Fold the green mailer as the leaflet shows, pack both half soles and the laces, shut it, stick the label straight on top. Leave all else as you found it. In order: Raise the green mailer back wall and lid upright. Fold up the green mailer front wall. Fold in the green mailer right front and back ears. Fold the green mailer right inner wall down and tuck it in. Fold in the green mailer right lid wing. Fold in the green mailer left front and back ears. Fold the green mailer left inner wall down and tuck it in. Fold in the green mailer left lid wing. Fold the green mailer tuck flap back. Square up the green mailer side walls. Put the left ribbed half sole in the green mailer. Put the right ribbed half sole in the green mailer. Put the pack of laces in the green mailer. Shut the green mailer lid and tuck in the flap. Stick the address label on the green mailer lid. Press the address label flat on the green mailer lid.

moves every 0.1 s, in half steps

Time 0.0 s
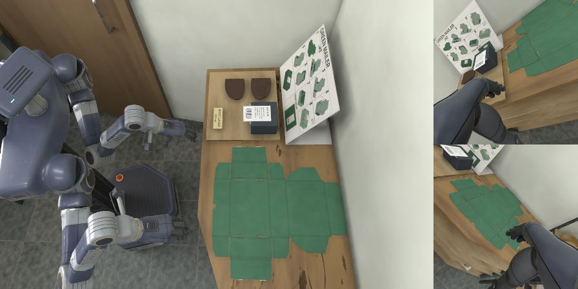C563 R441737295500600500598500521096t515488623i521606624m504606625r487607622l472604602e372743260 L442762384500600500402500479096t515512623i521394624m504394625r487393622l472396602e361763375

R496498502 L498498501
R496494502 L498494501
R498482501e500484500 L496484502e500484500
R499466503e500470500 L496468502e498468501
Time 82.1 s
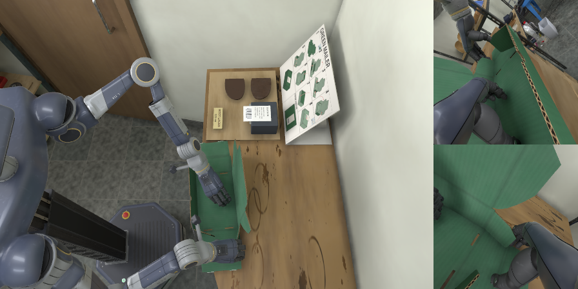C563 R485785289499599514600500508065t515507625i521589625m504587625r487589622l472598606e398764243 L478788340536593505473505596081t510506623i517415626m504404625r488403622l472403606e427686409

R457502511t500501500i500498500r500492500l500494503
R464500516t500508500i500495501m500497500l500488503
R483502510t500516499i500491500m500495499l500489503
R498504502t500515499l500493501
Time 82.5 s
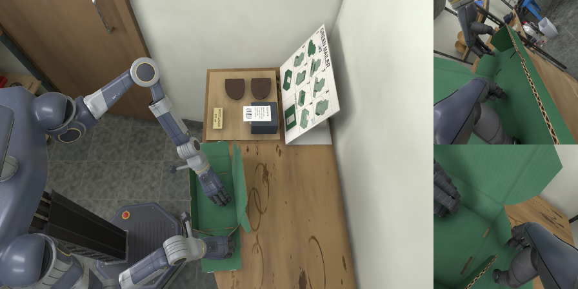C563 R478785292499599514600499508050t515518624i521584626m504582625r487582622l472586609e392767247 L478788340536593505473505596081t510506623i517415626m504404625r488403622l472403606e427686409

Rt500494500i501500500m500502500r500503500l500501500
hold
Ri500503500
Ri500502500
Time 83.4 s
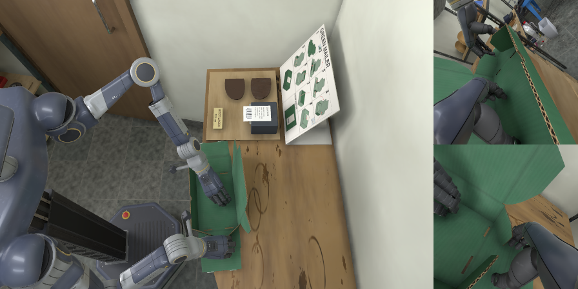C563 R478785293496599510600503506063t515508625i521587626m504585625r487585622l472588609e395766246 L478788340536593505473505596081t510506623i517415626m504404625r488403622l472403606e427686409

R500492534478512516500
R502496532485508508500t500495499i501505499m500504500r500504500l500504499e560476505
R503500525494502499500t500495500i501507500m500505500r500505500l500504499
R504502515499498494500r500503500l500502499
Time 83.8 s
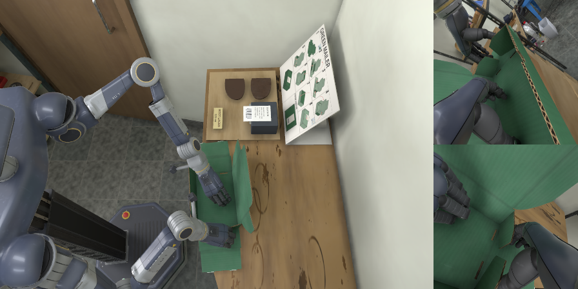C563 R477783299490600499600510499073t515503624i521593625m504591625r487591622l472593608e408761246 L478788340536593505473505596081t510506623i517415626m504404625r488403622l472403606e427686409

R505504513501496492500t500492500i500508500m500507500r500507500l500505498
R504506517501496492500t500493500i500506500r500505500
R503514525501500494500t500494500
R502520536500504498500
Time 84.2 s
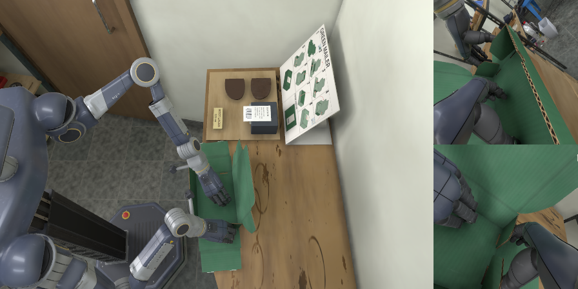C563 R477784304496600500600504501090t514494624i521602625m504597625r487598622l472598606e407762248 L478788340536593505473505596081t510506623i517415626m504404625r488403622l472403606e427686409

R503518545500514500500t501500500i500499500
R503512547500520502500t503503501i500497501m500499500
R502508540500518502500t503501500i501498501m500500501r500501500l500501500
R503504528500512500500t502497499i501502500m500504500r500504500l500503499
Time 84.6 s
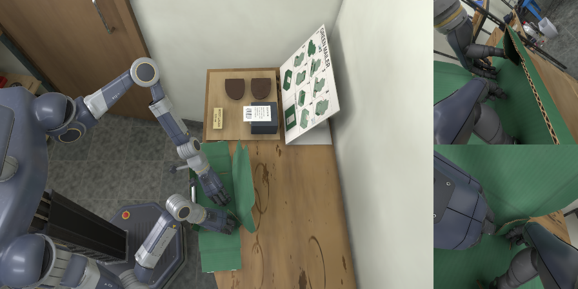C563 R477786313496600500599504488086t514497625i520599626m504597625r487598622l472598606e413761254 L478788340536593505473505596081t510506623i517415626m504404625r488403622l472403606e427686409

R502504516500506498500t501492498i501505499m500508500r500507500l500506497
R501502508500502496500t501491499i501506499m500507500r500507500
Rt501492499i501506499
Rt500494499
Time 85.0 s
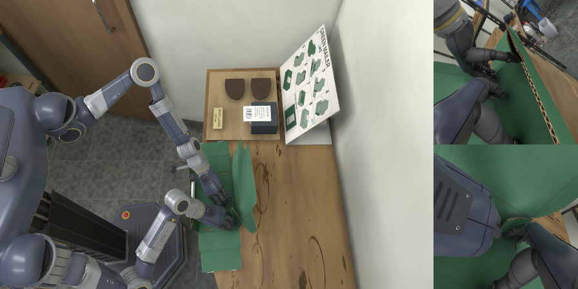C563 R477786316498600500599502485096t515489623i521604625m504605626r487606622l472604603e413760256 L478788340536593505473505596081t510506623i517415626m504404625r488403622l472403606e427686409

Ri501503499
Rt500498499
R504504498
Rt500499500
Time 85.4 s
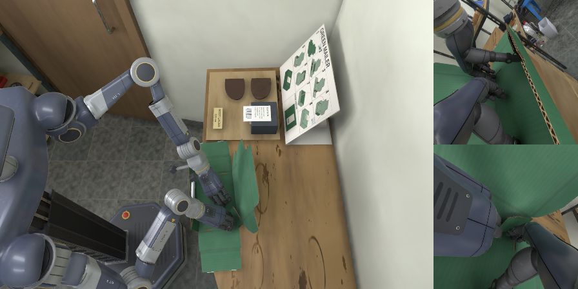C563 R477786316498600500599502486096t515486622i521605624m504605626r487606622l472604603e413760256 L478788340536593505473505596081t510506623i517415626m504404625r488403622l472403606e427686409

Ri500502499
R504504496t500501500
Rt500501500
hold
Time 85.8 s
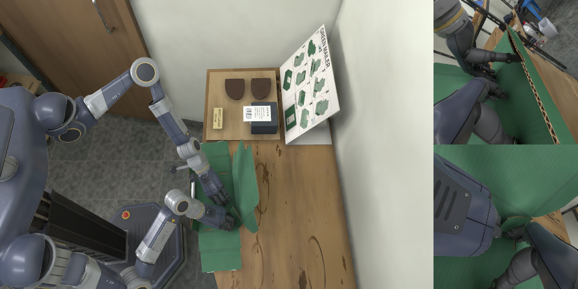C563 R477787315498600500599502486096t516487622i521604625m504605626r487606622l472604603e413761255 L478788340536593505473505596081t510506623i517415626m504404625r488403622l472403606e427686409

Rt499501501
hold
Ri500505498
hold
hold
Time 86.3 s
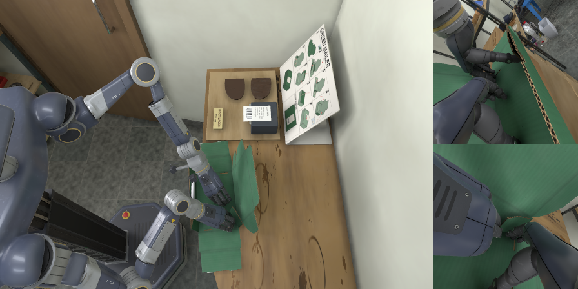C563 R477787315498600500599502486096t515489623i521604625m504605626r487606622l472604603e413761255 L478788340536593505473505596081t510506623i517415626m504404625r488403622l472403606e427686409

hold
Ri501505498
hold
Ri501506498
hold
Ri500505498
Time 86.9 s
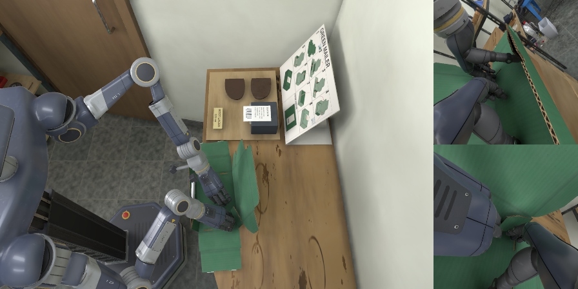C563 R477787315498600500599502486096t515489623i521607624m504605626r487606622l472604603e413761255 L478788340536593505473505596081t510506623i517415626m504404625r488403622l472403606e427686409

hold
Rt501500499i500501499
R506502497t500504502i500498501r500497500l500498501
R507502495500500502500t500512503i500494502m500498500
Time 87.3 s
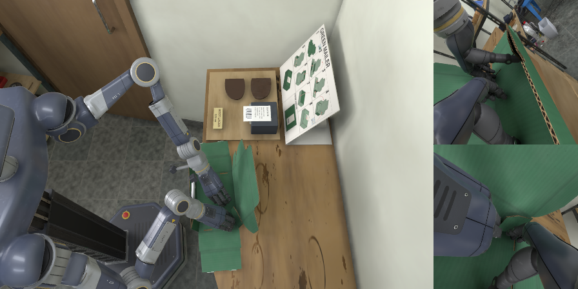C563 R477787315498600500599502486096t515490623i521605624m504605626r487605622l472603603e413761255 L478788340536593505473505596081t510506623i517415626m504404625r488403622l472403606e427686409

R507502491500498504500t500521504i500490503m500495500r500495500l500497502
R505502487502496504500t501529503i500485503m500491500r500496500
R506502479502492502500t501526500i500486502m500492500r500496500l500497502
R505500470500486500500t501518498i500490501m500493500r500497500e483504476
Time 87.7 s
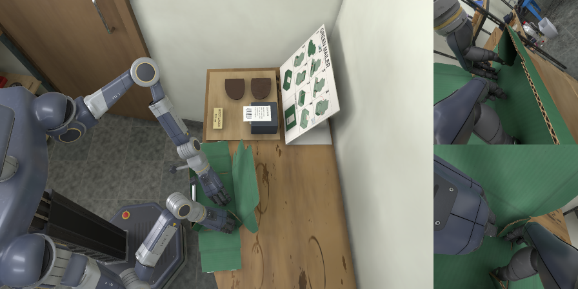C563 R477786312496600500599504489058t516520627i521589628m504597626r487600622l472600605e412761254 L478788340536593505473505596081t510506623i517415626m504404625r488403622l472403606e427686409

R504498462500484500500t500503499i500497500r500500499l500499500e477506471
R503496454500482498500t499490500i500502499m500499500r500501500e469510470
R503492454500484498500t499486501i500504499m500501500l499502499e471510475
R506490462500492500500t499481500i500509499m500504500r500502500l499504498e480504484
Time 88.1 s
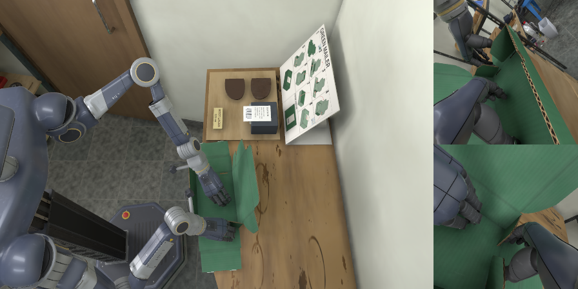C563 R477785303497600500600503502058t515517627i521588627m504594626r487600622l473596606e406763247 L478788340536593505473505596081t510506623i517415626m504404625r488403622l472403606e427686409

R507492475500496500500t500477499i500512499m500507500r500503500l499505498
Rt500479497i500511498m500508499l499505498
Ri500507498
Ri500503499m500502500
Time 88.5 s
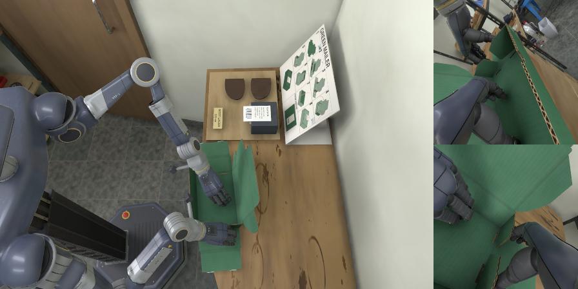C563 R478783300498600500600502504093t515493625i521601625m504602625r487603622l472601604e404763246 L478788340536593505473505596081t510506623i517415626m504404625r488403622l472403606e427686409

hold
hold
R511504493516496502500
R519506488530492503500
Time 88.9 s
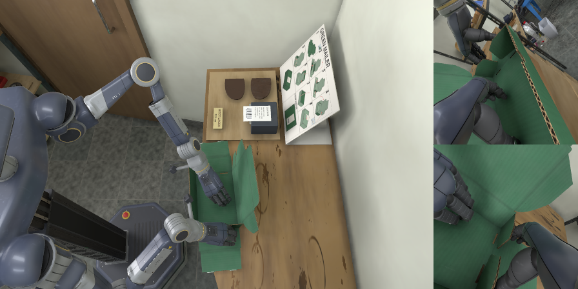C563 R478783300497600504600503505096t515491624i521602625m504602625r487603622l472601604e403763246 L478788340536593505473505596081t510506623i517415626m504404625r488403622l472403606e427686409

R522506486534490502500
R524506486536490502500
R521506488536490502500
R521506488536492502500
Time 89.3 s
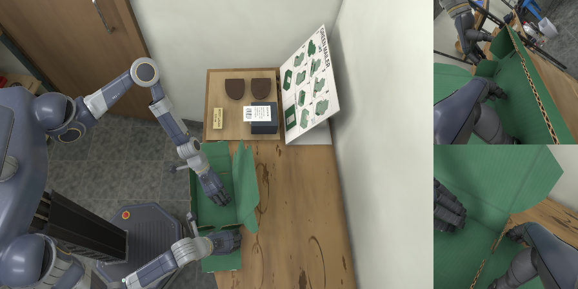C563 R482784298494595530599502514096t515491624i521602625m504602625r487603622l472601604e396765244 L478788340536593505473505596081t510506623i517415626m504404625r488403622l472403606e427686409

R521506488536492502500
R521506490534490502500t500498500i500502500m500502500r500502500l500503499
R521508490534490502500
R521508490536492502500t500498499i500502499m500503499r500503500l500503498
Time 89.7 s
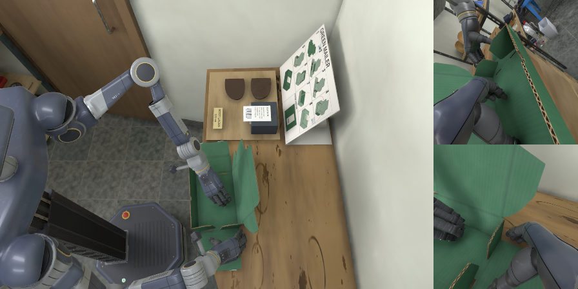C563 R486784297490584554598498521096t515489624i521604625m504604626r487604622l472602603e395765243 L478788340536593505473505596081t510506623i517415626m504404625r488403622l472403606e427686409

R519506492536492502500t500498499i500502499m500503499
R519506492534490502500m500502500r500502500
R519508494534490502500
R518508498534492502500e517492494
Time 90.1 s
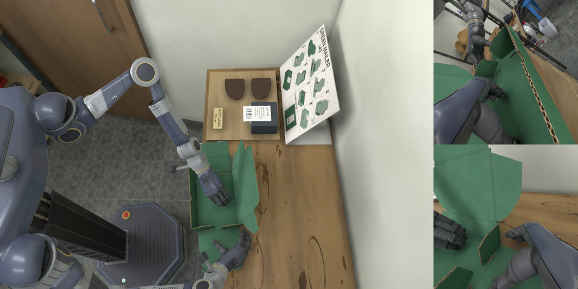C563 R489785296484566573596493527096t515488623i521601626m504606625r487607622l472604602e397764243 L478788340536593505473505596081t510506623i517415626m504404625r488403622l472403606e427686410

R512504515522496500500
R503502528510498501500
R495500530
R490496521
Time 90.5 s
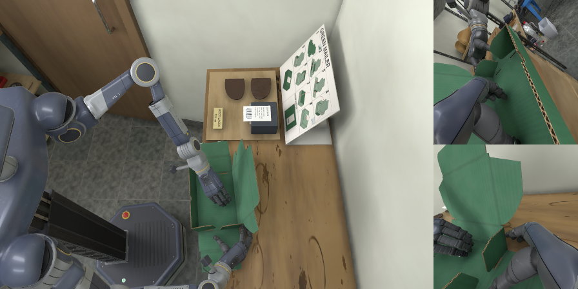C563 R490784301482558579595490529096t515487623i521601626m504606625r487607622l472604602e399764243 L478788340536593505473505596081t510506623i517415626m504404625r488403622l472403606e427686410

R483494512
R479494506500500500500i501505498
R486496500
Ri502505498
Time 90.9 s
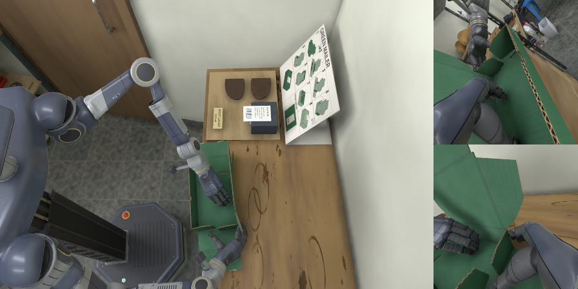C563 R486783303483558580596490528096t515487623i519605624m504606625r487607622l472604602e394766245 L478788340536593505473505596081t510506623i517415626m504404625r488403622l472403606e427686410

hold
Ri503502499
hold
Ri504501500e501504510
Re499508524
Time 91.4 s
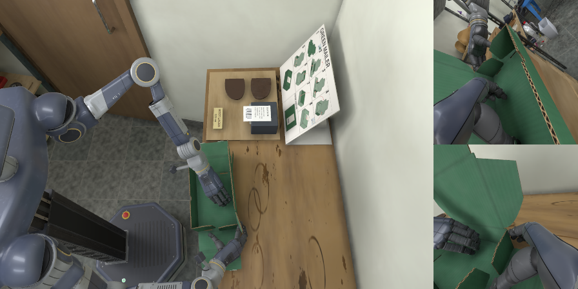C563 R486782303483558580596490528096t515487623i521607624m504606625r487607622l472604602e394766246 L478788340536593505473505596081t510506623i517415626m504404625r488403622l472403606e427686410

R502502502e499508530
Re501506530
Re501506528
Ri501499500e501506526
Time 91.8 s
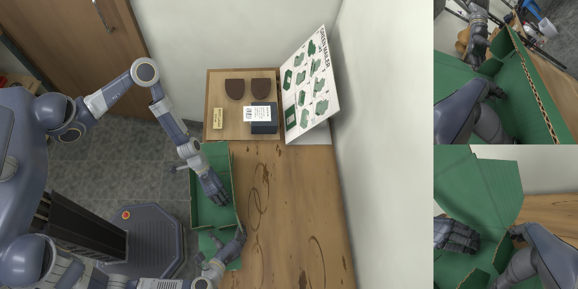C563 R485782303483558580595490528096t515487623i523608623m504606625r487607622l472604602e394768252 L478788340536593505473505596081t510506623i517415626m504404625r488403622l472403606e427686409

Ri500498501e501504526
Re503502525
R506504501i500498501
hold
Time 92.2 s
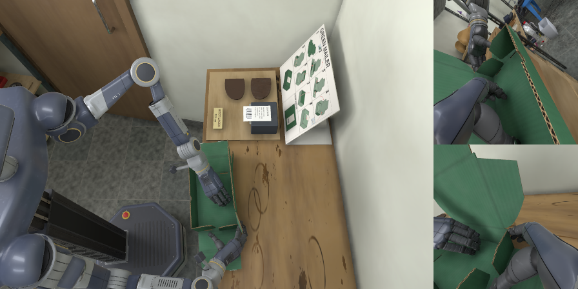C563 R486782303483558580595490528096t515487623i522607624m504606625r487607622l472604602e395768257 L478788340536593505473505596081t510506623i517415626m504404625r488403622l472403606e427686409

R508504501i500497501
R508504501i499497501
R508504499
R508504499
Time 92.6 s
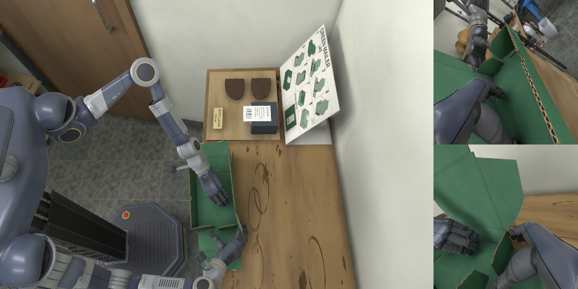C563 R486783303482558579595490528096t515487622i521604625m504606625r487607622l472604602e395768257 L478788340536593505473505596081t510506623i517415626m504404625r488403622l472403606e427686409

R508504499i499500500
R510506499i500501500
hold
R508504499i500501500
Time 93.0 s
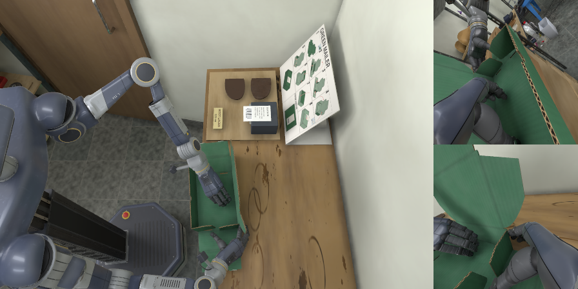C563 R487783303482558579595490529096t515487623i521605625m504606625r487607622l472604602e396768257 L478788340536593505473505596081t510506623i517415626m504404625r488403622l472403606e427686409

R508504499
R508504499
R513506489
R517510478
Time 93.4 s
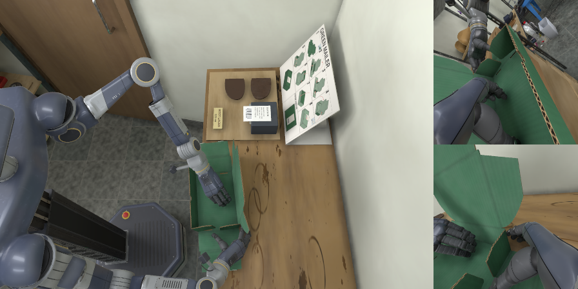C563 R489784302482558579595490528096t515487623i521606624m504606625r487607622l472604602e398767256 L478788340536593505473505596081t510506623i517415626m504404625r488403622l472403606e427686409

R516508466
R511504455
R496496461498506498500
R480484480496516496500
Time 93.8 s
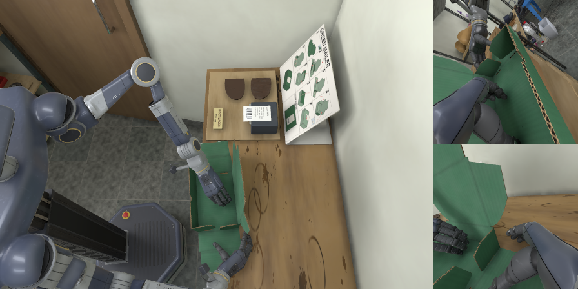C563 R489783294486559580596489525096t515487623i521606624m504606625r487607622l472604602e398767255 L478788340536593505473505596081t510506623i517415626m504404625r488403622l472403606e427686410

R467478492496526496500 L500536502
R460474498497532494500
R458476499495532491500
R460482498495532491500
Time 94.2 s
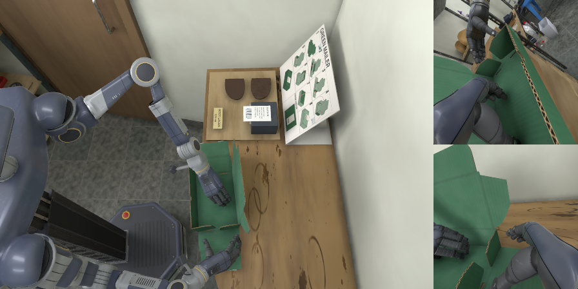C563 R480777293509562578599483502096t515487623i521606624m504606625r487607622l472604602e380771262 L478788340536593505473505596081t510506623i517415626m504404625r488403622l472403606e427686410

R462492498495534491500
R464498500495534491500
R458502499495532491500
R450504501495532491500
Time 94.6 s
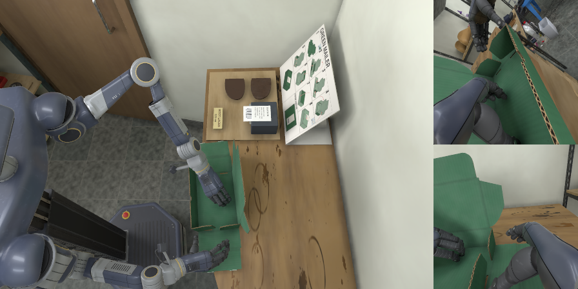C563 R471776292534564569594476477096t515487623i521606624m504606625r487607622l472604602e358769272 L478788340536593505473505596081t510506623i517415626m504404625r488403622l472403606e427686410

R453504503497526494500
R465502506496518496500e432470519
R482502518498510498500e457480505
R497502532500504500500
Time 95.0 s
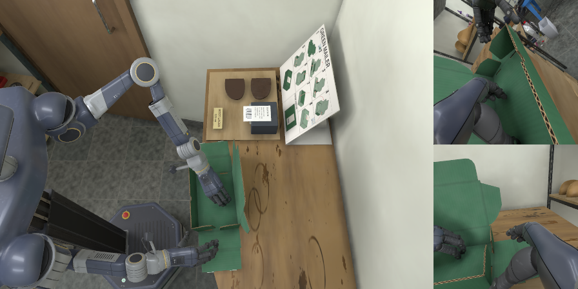C563 R464776296544564563590472466096t515487623i521606624m504606625r487607622l472604602e342763278 L478788340536593505473505596081t510505623i517415626m504404625r488403622l472403606e427686410

R513500532
R522496521
R527494509
R530494503
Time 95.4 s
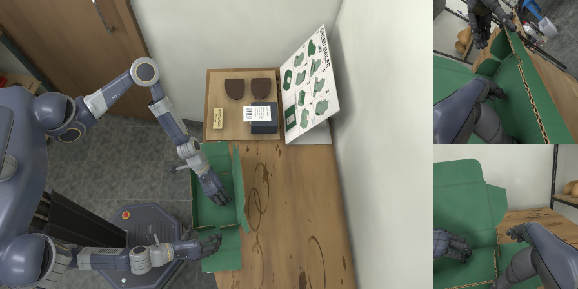C563 R467774300544564563590472465096t514487622i521606624m504606625r487607622l472604602e345764278 L478788340536593505473505596081t510505623i517415626m504404625r488403622l472403606e427686410

R520498500
R504502498t501501501
R496504498
R492506497
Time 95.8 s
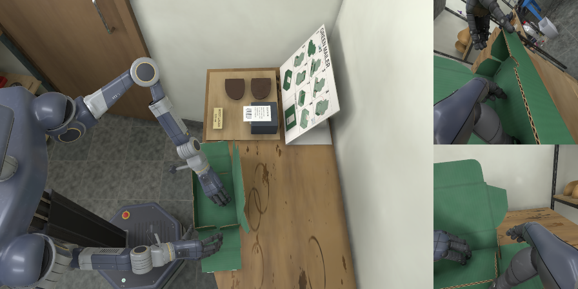C563 R467774300544564563590472465096t515488623i521606624m504606625r487607622l472604602e346764278 L478788340536593505473505596081t510505623i517415626m504404625r488403622l472403606e427686410

R489510489
R486512478
R492510479
R499508490
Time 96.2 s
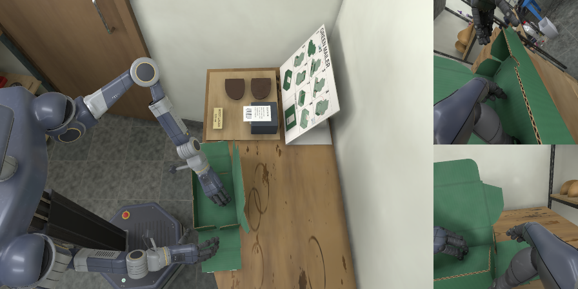C563 R464775296544564563590472465096t515488623i521606624m504606625r487607622l472604602e342763278 L478788340536593505473505596081t510505623i517415626m504404625r488403622l472403606e427686410

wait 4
R506502499
hold
hold
R490502479500500498500t500502500i500499500m500498500r500498500l500501500
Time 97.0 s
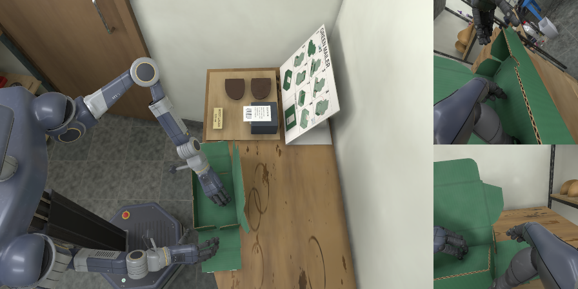C563 R464776297544564563590472465096t515488623i521606624m504606625r487607622l472604602e342763278 L478788340536593505473505596081t510505623i517415626m504404625r488403622l472403606e427686410

R475504457t500505501m500499500r500494500l500496502
R464506446502502498500t500515504i500494502m500496501
R462506442502502496500t500507501i500496501m500495500r500496500l500497502
R466510446502500496500t500502500i500492501r500495500l500497502
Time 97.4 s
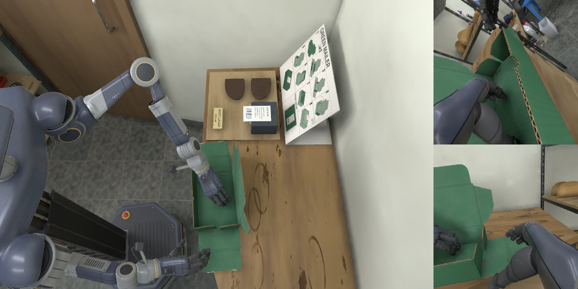C563 R456776286547562563588470464087t515500626i521601626m504602626r487601622l472601604e334758277 L478788340536593505473505596081t510505623i517415626m504404625r488403622l472403606e427686410

R473510453502500496500t500501499i500495500m500493500l500496502e479486508
R482512462t500501499i500496500m500495500r500495500l500493503e487490509
R489516473502502498500t500506500i500496500m500492500r500495500e489494495
R496532479t500502500i500496500m500495500r500495500l500494503e493498491
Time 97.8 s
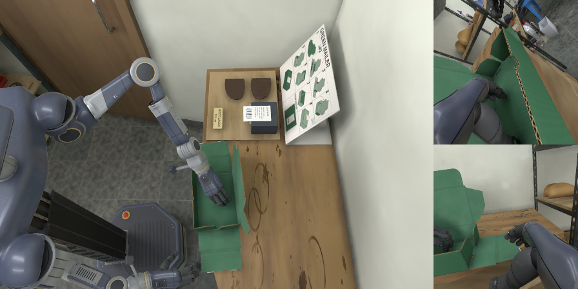C563 R451778277549560564587468463079t515501625i521595626m504595625r487595622l472595607e331756277 L478788340536593505473505596081t510505623i517415626m504404625r488403622l472403606e427686410

R500550484t500507500i500493500m500492500r500492500l500492502
R502566486500500498500t500503500i500491500m500495500r500495500
R503580488t500506500i500493500m500492500r500492500l500493501
R503582490t500508500m500495500r500495500
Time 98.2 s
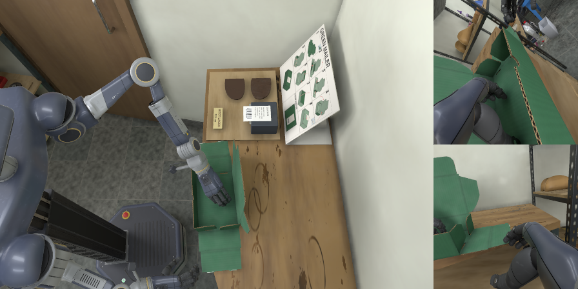C563 R450792274550559564587467463065t515506625i521585626m504587625r487587622l472586609e332757277 L478788341536593505473505596081t510505623i517415626m504404625r488403622l472403606e427686410

R503574494502500500500t500509500i500496500m500495500r500495500l500495500
R506554497t500508500i500496500m500495500r500495500l500496500
R514534498t500503500i500496500m500495500r500495500
R536518500t500502500i500496500m500496500r500496500
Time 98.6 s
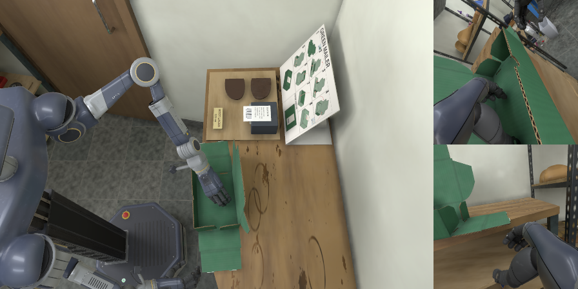C563 R450803273550558565587467463050t515515625i521581626m504580626r487580622l472581609e337760278 L478788341536593505473505596081t510505623i517415626m504404625r488403622l472403606e427686410

R552508502t500506499i500496500
R544494501496498502500t500501500i500498500
R528478497494494501500t500499500
R517450494490488503500
